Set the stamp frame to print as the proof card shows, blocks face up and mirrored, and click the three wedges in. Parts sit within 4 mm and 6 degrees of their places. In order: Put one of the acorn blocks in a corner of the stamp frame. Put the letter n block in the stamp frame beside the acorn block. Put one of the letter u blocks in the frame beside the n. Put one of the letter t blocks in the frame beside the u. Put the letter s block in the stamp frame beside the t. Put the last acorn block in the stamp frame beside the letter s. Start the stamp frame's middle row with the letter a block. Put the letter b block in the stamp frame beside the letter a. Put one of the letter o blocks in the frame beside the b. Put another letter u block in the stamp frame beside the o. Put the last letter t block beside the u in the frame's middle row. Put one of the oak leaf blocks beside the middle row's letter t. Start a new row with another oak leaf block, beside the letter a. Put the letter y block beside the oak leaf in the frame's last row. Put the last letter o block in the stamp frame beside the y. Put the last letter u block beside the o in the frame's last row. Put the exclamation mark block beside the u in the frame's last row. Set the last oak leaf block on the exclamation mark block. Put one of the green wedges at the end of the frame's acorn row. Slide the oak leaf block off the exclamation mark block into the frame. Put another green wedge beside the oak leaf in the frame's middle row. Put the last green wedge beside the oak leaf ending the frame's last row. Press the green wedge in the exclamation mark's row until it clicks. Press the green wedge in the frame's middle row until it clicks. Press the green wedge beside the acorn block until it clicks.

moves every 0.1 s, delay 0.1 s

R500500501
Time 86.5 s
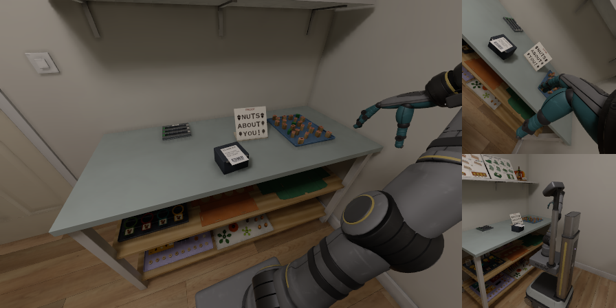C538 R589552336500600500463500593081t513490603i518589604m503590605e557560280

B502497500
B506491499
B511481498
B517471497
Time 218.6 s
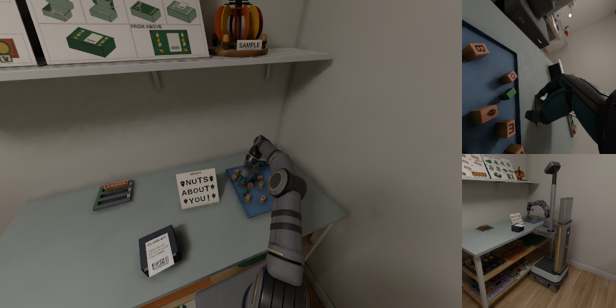C538 R510652385468595507455492411018t513518605i513561605m505536562e540594330

hold
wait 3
R501499500
hold
hold
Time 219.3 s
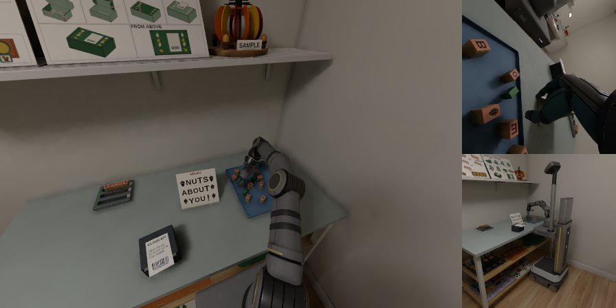C538 R509653385469595507455492411018t513518605i513561605m505536562e540595330

B500496500
B498484500
B496468500
B494453500
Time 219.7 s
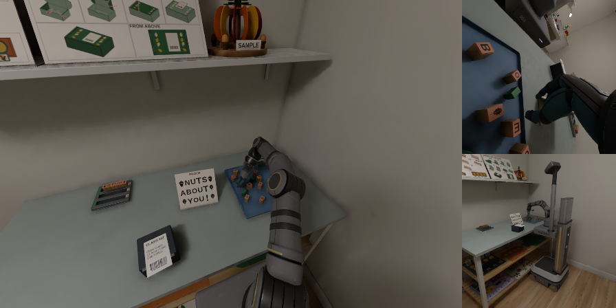C538 R510653385469595507455492411018t513518605i513561605m505536562e540595330

B494446500
B494446500
B495453500
B496466500
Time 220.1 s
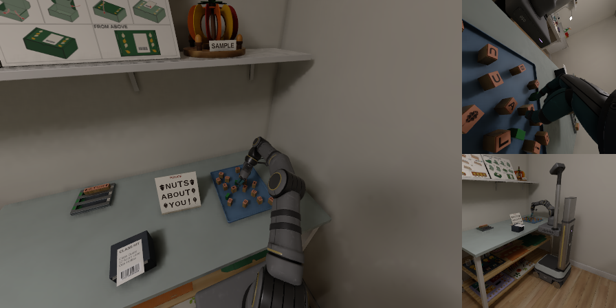C538 R509653385469595507455492411018t513518605i513561605m505536562e537595329

B498484500
hold
hold
hold
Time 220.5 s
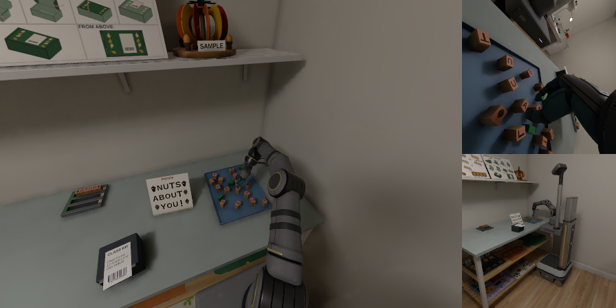C538 R509653385469595507455492411018t513518605i513561605m505536562e540595330

hold
hold
hold
R500505500
R500510500
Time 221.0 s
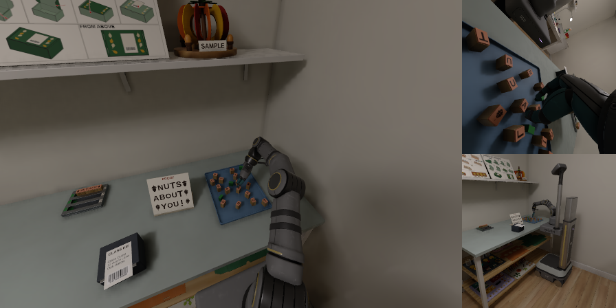C538 R510653385469595507455492411018t513518605i513561605m505536562e540595330

R499510500
hold
R500501500
hold
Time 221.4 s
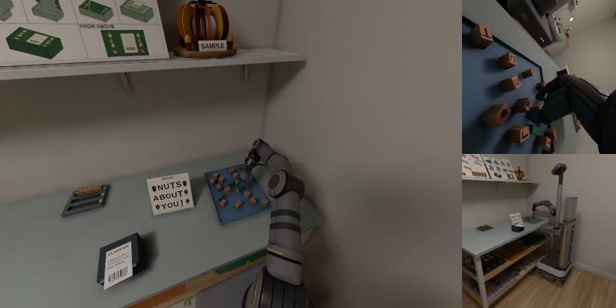C538 R509656385469595507455491411018t513518605i513561605m505536562e540596330

hold
R498508499
R496516498
R496520497
R498517498t500503500i500497500
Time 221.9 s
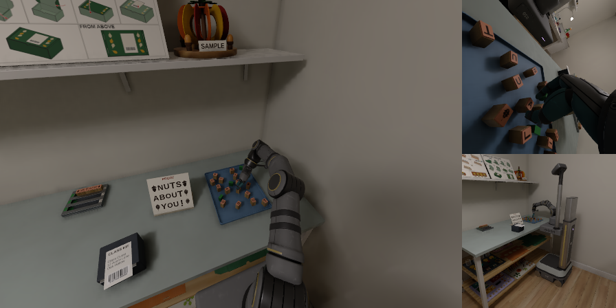C538 R509658384469595507455492411018t513518605i513561605m505536562e540597330

R499510499t500506500i500495500
Ri500495500
Rt500505500i500494500
Rt500503499i501496499
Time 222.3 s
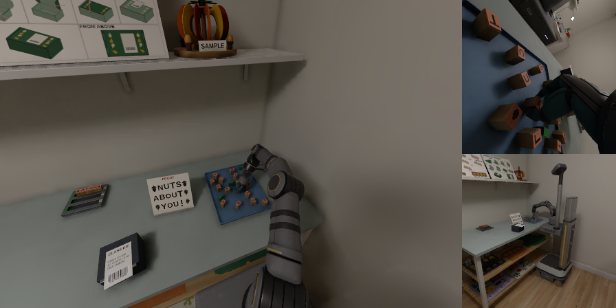C538 R508663384469595507455492411013t513521605i513558605m505536562e540598331

Rt500507498i501493498m500500498
R500498500t500510497i501491497m500500497
R500493500
R500485500t501510498i501491498m500500497
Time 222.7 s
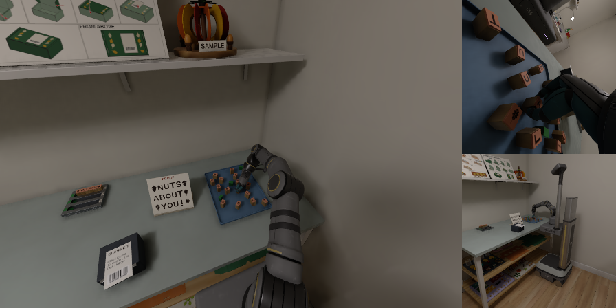C538 R508663384469595507455492411010t513523604i513555605m505536561e541598331

R500474500m500500497
R500466501499501500500
R496467503499505500500
R491473506500511500500m500500497
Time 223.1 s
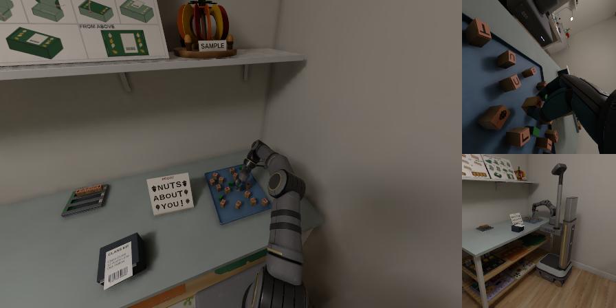C538 R508655384469595507455491411010t513524605i513556605m505536557e540595330

R483482510500519500500
R478489513500527500500
R473494516500532500500m500501498
R471496518500536500500
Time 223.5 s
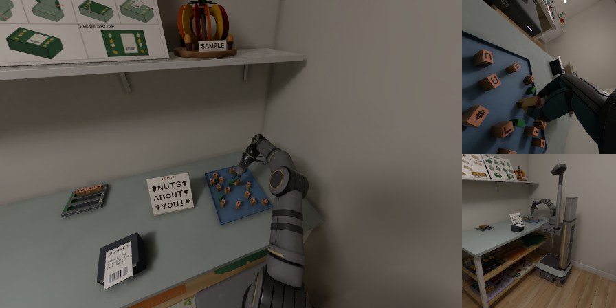C538 R503648387471595512439491422010t513524605i513556605m505536555e541590328

R470498519501537500500
R469499519501537500500
R469499519501537500500
R469499520500537500500
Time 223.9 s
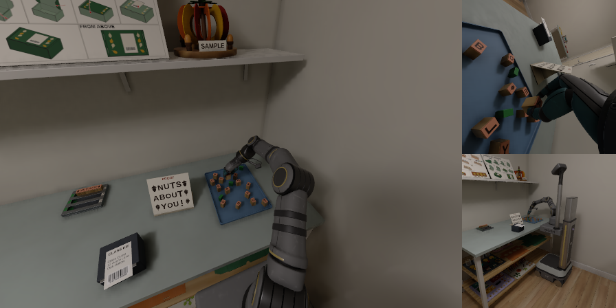C538 R493647394479595524411492455010t513524605i513556605m505537553e540582324

R469498520500538500500
R469496520501538500500
R468494520501537500500
R468494520501537500500
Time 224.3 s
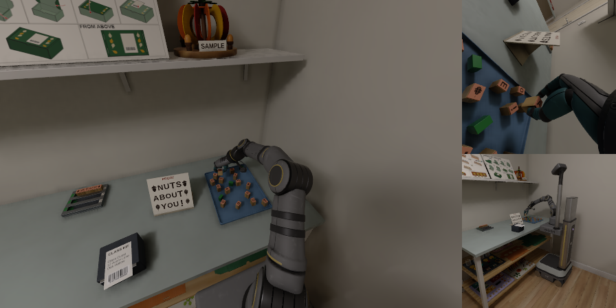C538 R484647400490595529401492492010t513524605i513556605m505537553e535576320

R468494520500537499500
R469494521500538499500
R469493521501538499500
R469493522501538500500
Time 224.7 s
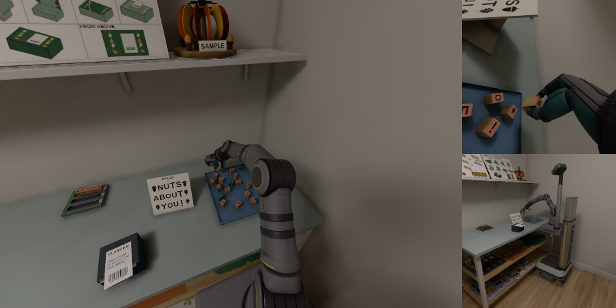C538 R473645407506595530409493541010t513524605i513556605m505537553e522572318

R468492522501537500500
R469491522501537499500
R470491521502534499500
R473491518502530498500
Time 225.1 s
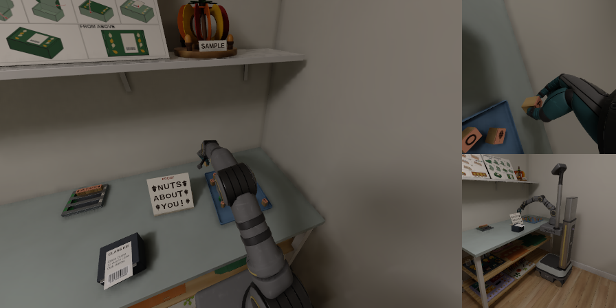C538 R463643415518596523436493576010t513524605i513556605m505537553e499577315

R479493514502523499500
R486496509501517499500
R493498504
hold
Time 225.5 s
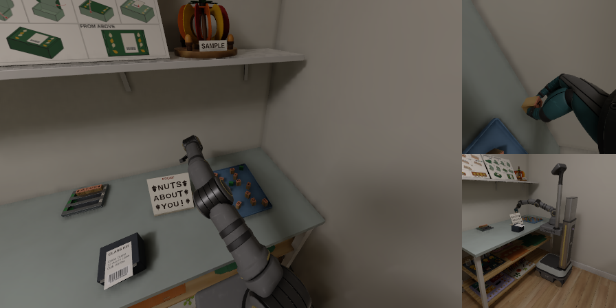C538 R456640419525595518460493591010t513524605i513556605m505537553e487592316

hold
hold
hold
B500502500
B500508500
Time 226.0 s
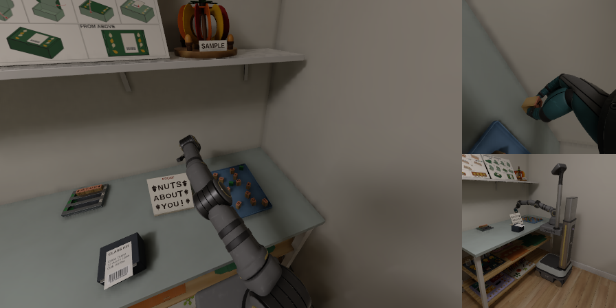C538 R454640420526595517465493593010t513524605i513556605m505537553e487594317

B500516500
B501525500
B501534500
R499500500 B501542500
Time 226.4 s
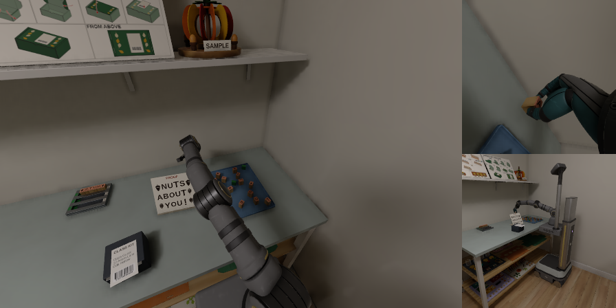C538 R454640420526595517465493593010t513524605i513556605m505537553e486594317

B500549500
B501555500
B501561499
B502567499
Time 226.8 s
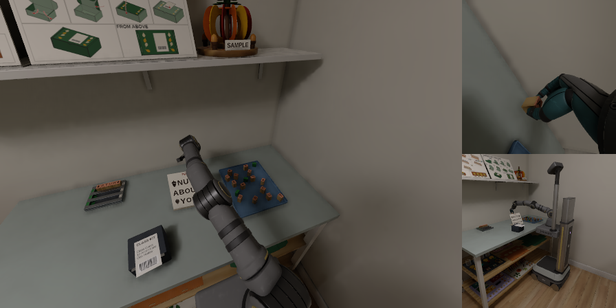C538 R454640420526595517465493593010t513524605i513556605m505537553e486594317

B501571500
B501573500
B501575500
B502576500
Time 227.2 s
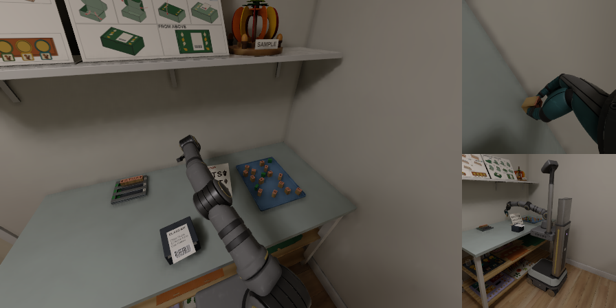C538 R454640420526595517465493593010t513524605i513556605m505537553e487594317

B502576500
B501575500
B501572500
B501569500
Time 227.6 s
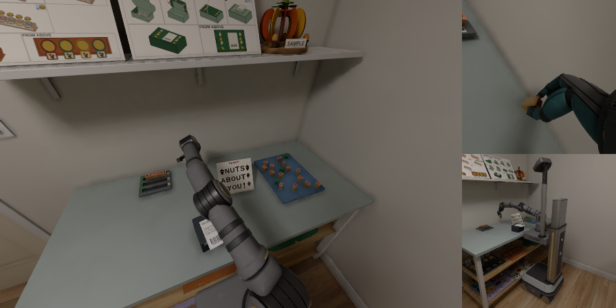C538 R454640420526595517465493593010t513524605i513556605m505537553e487594317

B501564500
B501559500
B501553500
B501546499
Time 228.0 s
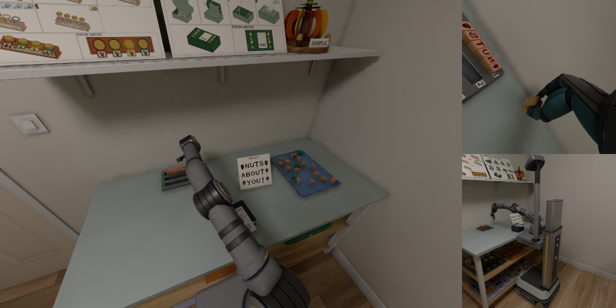C538 R454640420526595517465493593010t513524605i513556605m505537553e487594317

B501538499
B500530500
B500522500
B500513500
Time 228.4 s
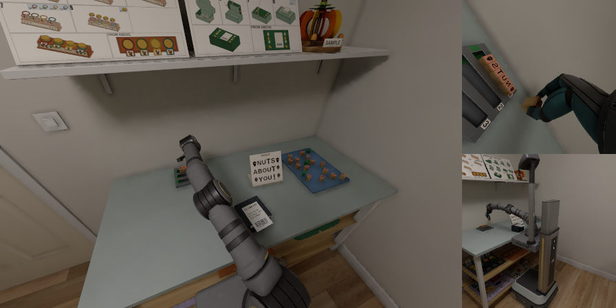C538 R454640420526595517465493593010t513524605i513556605m505537553e486594317

hold
hold
hold
hold
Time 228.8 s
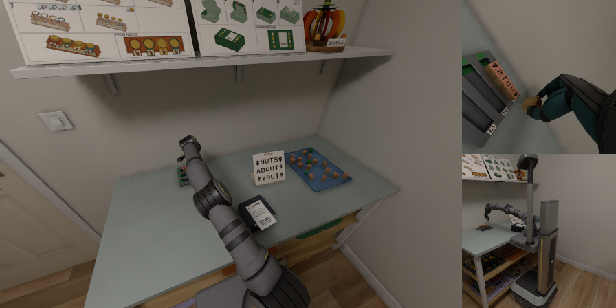C538 R454640420526595517465493593010t513524605i513556605m505537553e487594317

hold
hold
R499512499
R497524498
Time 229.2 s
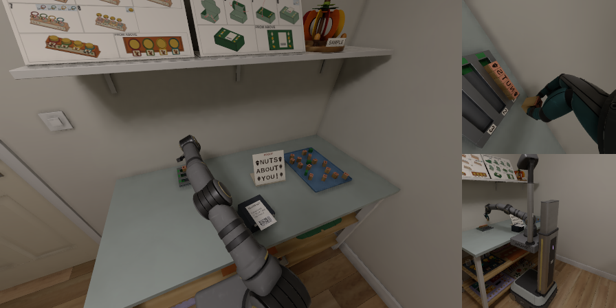C538 R454640420526595517465493593010t513524605i513556605m505537553e487594317

R496532497
R497528497
R498517498
hold
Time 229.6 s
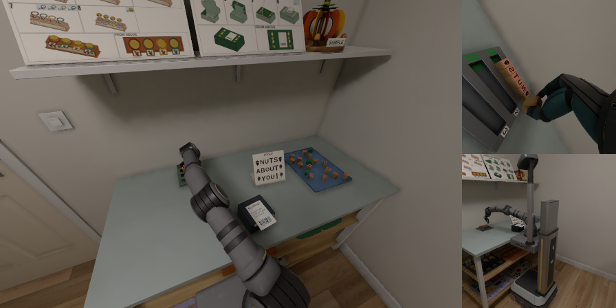C538 R453650419526595517465493593010t513524605i513556605m505537553e485596317

R500502500
hold
hold
R501508500
R501516500501500500500
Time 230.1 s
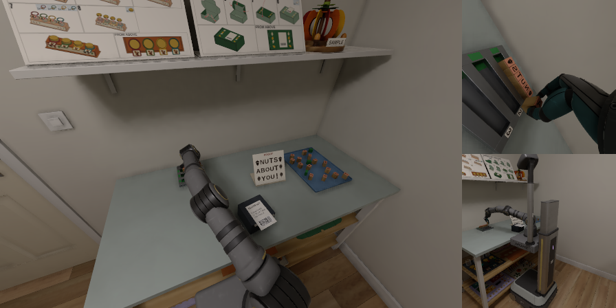C538 R452652419526595517465493593010t513524605i513556605m505537553e484597317

R501522500
R501521500
R501517501
R502513501
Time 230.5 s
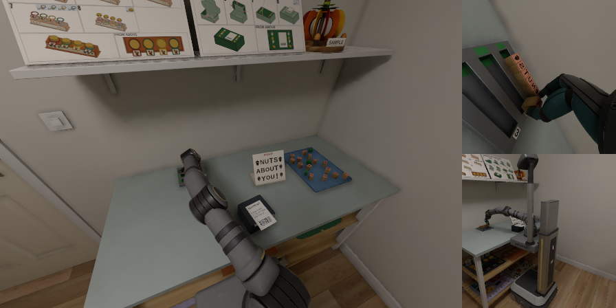C538 R453658419526595518465492593010t513524605i513556605m505537553e483599317

R502510501
R503508500
R502505500
hold
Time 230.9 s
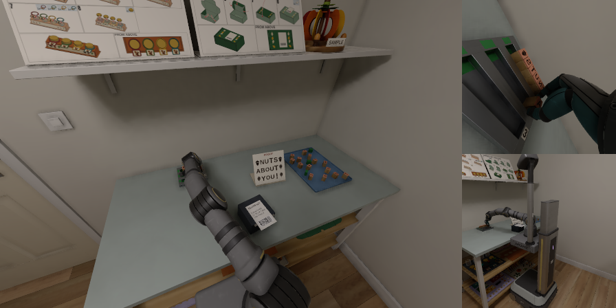C538 R453662419526595518465492593010t513524605i513556605m505537553e483601317

hold
R501500500
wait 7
Rt501508498
Rt500504499i501495499
Rt500499500i500501500
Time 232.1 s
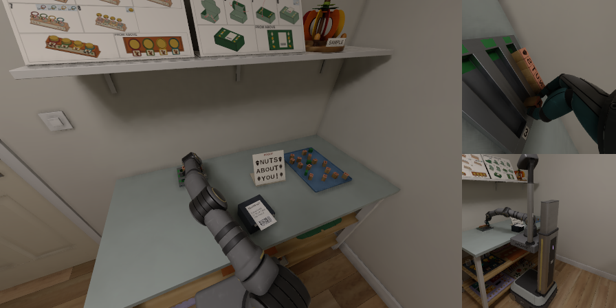C538 R453662419526595518465492593010t513524605i513556605m505537553e483601317

hold
Rt500498500i500502500
Rt500497500i500502500
Rt500496500i500503500
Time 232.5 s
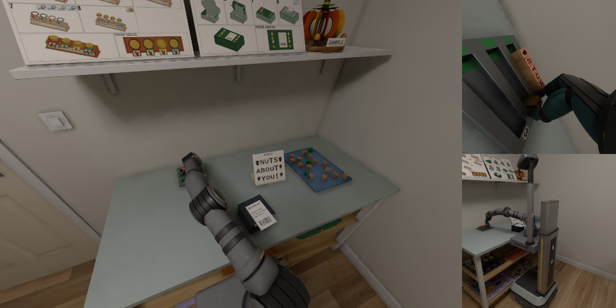C538 R453662419526595518465492593012t513523604i512558606m505537553e483601317

Rt500496500
Rt501496500i500501500
Rt501496500
hold
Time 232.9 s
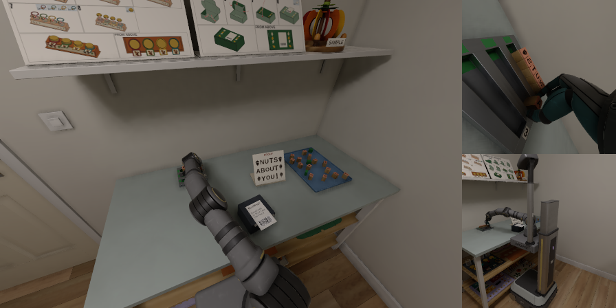C538 R453662419526595518465492593016t512520604i512560606m505537553e483601317

R501492500
R501481501t501498501i500501500
R505472501500501500500m500500502
R512472500500502500500t500501500m500500505
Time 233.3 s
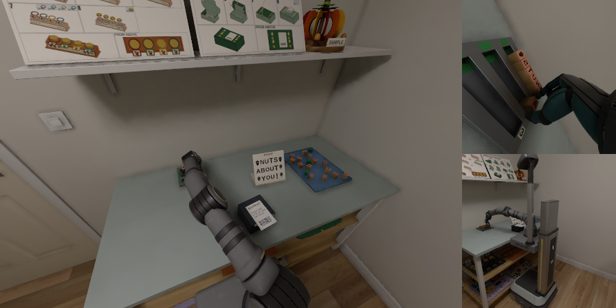C538 R453659419526595518465492593020t513517605i512561606m505537553e483600317

R524471498500504501500
R538468497500506501500m500500505
R551463496500508501500i500499500m500500504
R560462495500509501500m500499503
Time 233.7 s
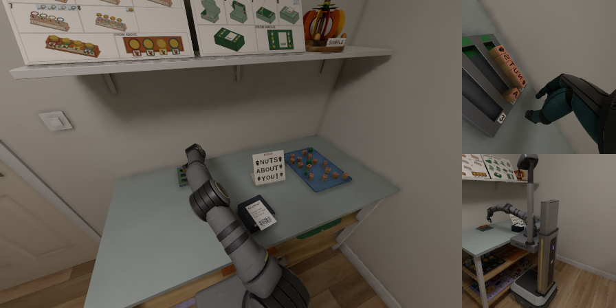C538 R462648419526595517470491595019t513518604i512561606m505537559e485591315

R564463494500510501500m500500503
R566464494500510501500
R566464494500510502500m500500501
R566465495500510502500
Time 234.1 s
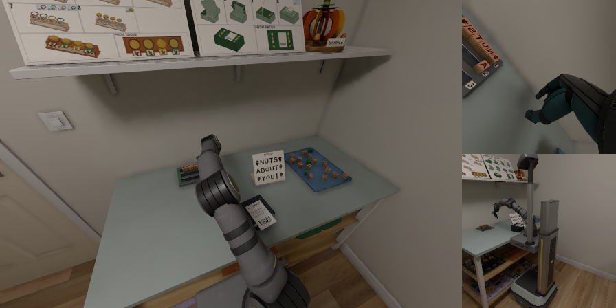C538 R484635417527595514481491598018t513518604i513561606m505537562e492578310

R567465495501511502500
R567466495501511501500
R567468494501511501500
R568470494500510501500
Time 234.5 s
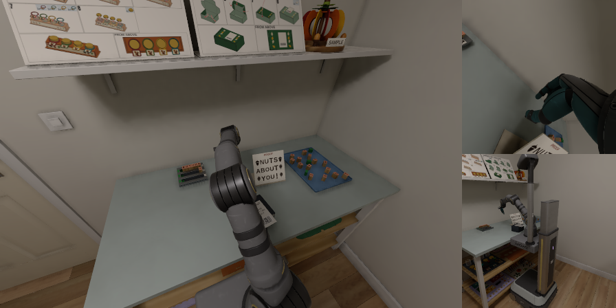C538 R507623415526596512494489599018t513518604i513560606m505536562e500569307

R570477494500510501500
R572484494500511501500
R573492494501512502500
R574497494501512502500
